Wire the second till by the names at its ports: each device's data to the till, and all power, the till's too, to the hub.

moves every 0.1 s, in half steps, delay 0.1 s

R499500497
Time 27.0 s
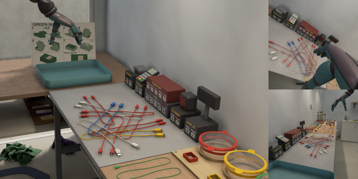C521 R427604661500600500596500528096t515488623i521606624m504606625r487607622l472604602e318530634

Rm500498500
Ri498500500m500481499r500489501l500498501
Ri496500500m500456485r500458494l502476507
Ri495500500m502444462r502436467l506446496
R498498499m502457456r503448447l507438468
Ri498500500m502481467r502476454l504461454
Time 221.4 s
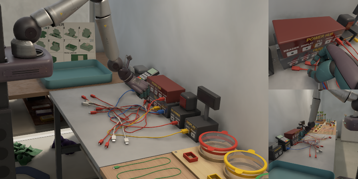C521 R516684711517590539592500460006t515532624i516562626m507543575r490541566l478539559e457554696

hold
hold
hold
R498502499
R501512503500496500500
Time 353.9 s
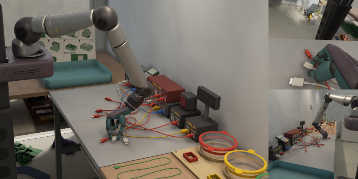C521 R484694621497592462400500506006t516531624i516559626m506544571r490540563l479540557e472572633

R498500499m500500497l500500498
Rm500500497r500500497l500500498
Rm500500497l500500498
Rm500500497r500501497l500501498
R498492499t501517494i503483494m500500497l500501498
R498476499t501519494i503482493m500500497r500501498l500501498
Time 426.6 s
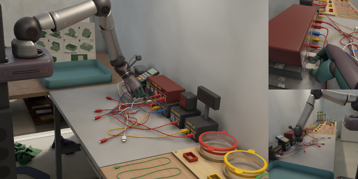C521 R517690723548586518529503404003t510535623i516561625m507545562r490543556l479542551e462570701

R511498511500512500500
R509500510501512496500
R510502508504504489500
R509504505506494485500t513530486i507467484
R511502504503488493500
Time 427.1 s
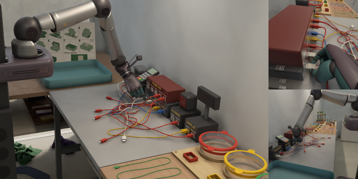C521 R518690723551585514522503403002t510536622i515562625m507545562r490543556l479542551e462572702

R516498504500486504500
R517494506498494512500
R516492508499502513500t508530486i507466483
R513496509500506504500
R510500508501506496500
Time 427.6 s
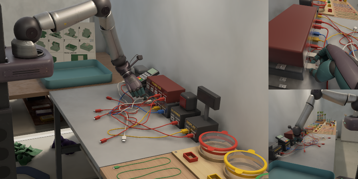C521 R518689723547587516526503404002t510536622i515562625m507545562r490543556l479542551e462571701

R507502505503502493500
R507502505502498494500
hold
hold
hold
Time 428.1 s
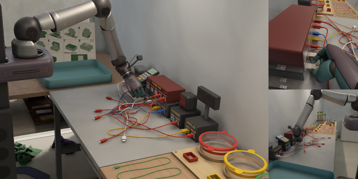C521 R518690723549586516525503403002t509537622i515562625m507545562r490543556l479542551e462572701

R509498505502502501500
R510498508500506504500
R509498510500508500500t511529486
R509500510501508496500
R508502507502502488500
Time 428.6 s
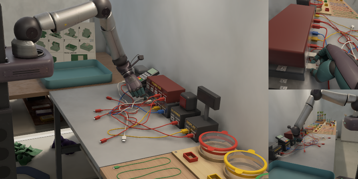C521 R518690723549586513521503402002t509537622i515562625m507545562r490543556l479542551e462572701

R509502505503496486500
R509500504502490494500
R512498502501490503500
R513496505501494509500
R512498507499500508500
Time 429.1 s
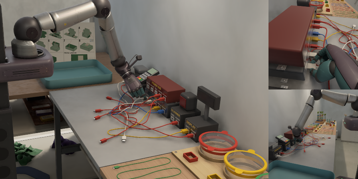C521 R518690723551585515524503403002t509537622i515562625m507545562r490543556l479542551e461572702

R512498507501502503500
R510500506501502498500
hold
R510500506501500496500
hold
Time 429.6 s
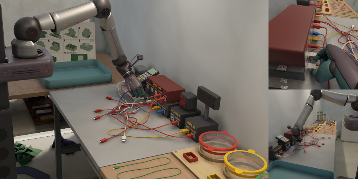C521 R518690724549586514522503402002t509537622i515562625m507545562r490543556l479542551e462573701

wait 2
R506498502t513538478i510458474
R501498498t510531485i507465482e495496507
R501498496t503511496i502487496
Rt500499500i500501500
Rt500497500i500503500
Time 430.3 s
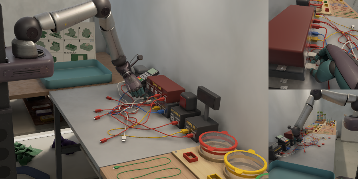C521 R518690723550586514522503403002t509536622i515562625m507545562r490543556l479542551e461572702

Rt500496500i500504500
Ri500503500
hold
Rt502497501i499500500m500499503r500498502l500499502
R496496499t504496502i500499500m500498507r500499503l501498503
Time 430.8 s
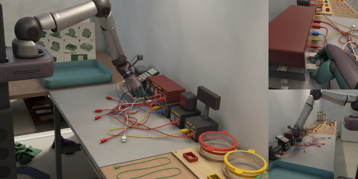C521 R519690723550585514522503403009t509532622i515567625m507545562r490543556l479542551e461572702

R489484496496500499500t505496502m500499508r500498507l501498506
R478470490494498498500i501500500m499500507r500500505l500499505
R462456483494494500500m499500505r500499503
R448448478496488500500r500500502l500500502
R450456481497476501500t501499500i499500500m500500502r500500502
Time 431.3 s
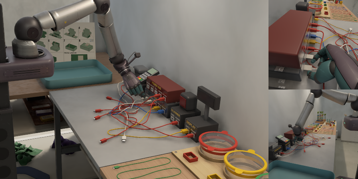C521 R515685722550585513524500403013t514527624i516567625m506543572r490541563l478540557e460568702

R458472486499464502500r500500502l500500501
R471484493499456502500m500501501l500500501
R475490497499452502500t501501500i500499500r500499502l500499501
R477492500499450502500t501506499i501494499r500499501
R477492500499450502500t500501500i500499500m500500501
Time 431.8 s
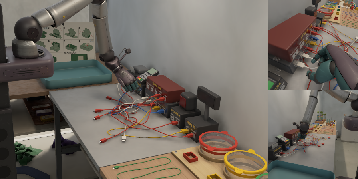C521 R507680721544586525550500413013t515527624i515567625m506544574r490541566l478539559e456556701

R477492500499450502500t501507498i501493498m500500499r500500499l501500499
R477492498499450502500t500498500i500501500m500500501r500500501l501500500
R477494498499450502500r500500501
R477494498499450502500i499503501m500500501
R477496500497450501500
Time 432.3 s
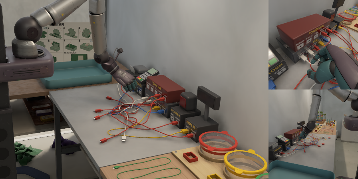C521 R502678721531587538578500437010t515529624i516564625m506544574r490540566l479539559e454551698

R478496500497450501500
R478496500497450501500
R478496500499450502500
R478498502499450502500
R480498503500450500500
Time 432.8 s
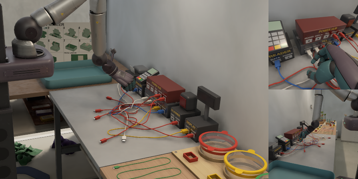C521 R497678722515588545595500469011t515528624i515565625m506544574r490540566l479539559e457548690

R478500502498450499500
R480500503498450499500
R478502502498450499500
R478502502498450499500
R478504502498450499500
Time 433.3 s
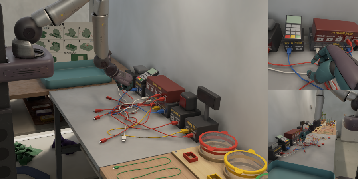C521 R492678723498589546600500505011t515528624i515565625m506544574r490540566l479539559e462548679

R479504505498450499500
R479504505500450500500
R480504503500450500500
R477506504498450499500
R477506504498450499500
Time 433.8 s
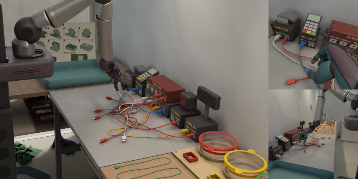C521 R487680724482589541592500540011t515528624i515565625m506544574r490540566l479539559e466550667

R476508506498450499500
R479508505498450499500
R479508505498452499500
R481508504499456497500e514548420
R486508503499464497500e509534459
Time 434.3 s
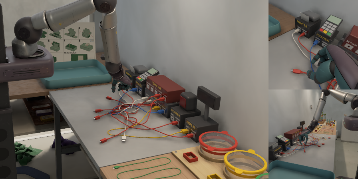C521 R482682725469590531571500570011t515528624i515565625m506544574r490540566l479539559e470557650

R487508501501472498500
R490506503501482498500
R491504501500490500500
hold
hold
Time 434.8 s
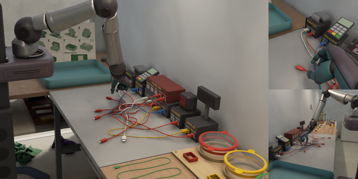C521 R480683725466591525559500580011t515528624i515565625m506544574r490540566l479539559e471561646

hold
hold
R489512506
R479526516
R471542521
R468550522
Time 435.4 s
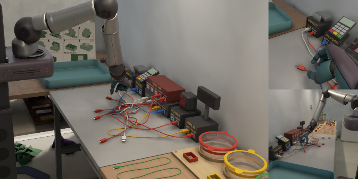C521 R478685726466591525559500581011t515528624i515565625m506544574r490540566l479539559e472564646

R474548518e515552510
R483542511
R492526503
hold
hold
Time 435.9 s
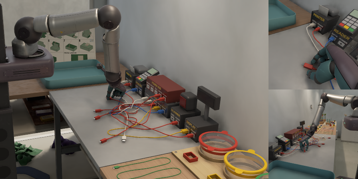C521 R474694730466591525559500581011t515528624i515565625m506544574r490540566l479539559e475573647

Rt500500501
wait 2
Rt499505500i500496500
hold
Rt500506500i501495500
Rt500506500i501495500
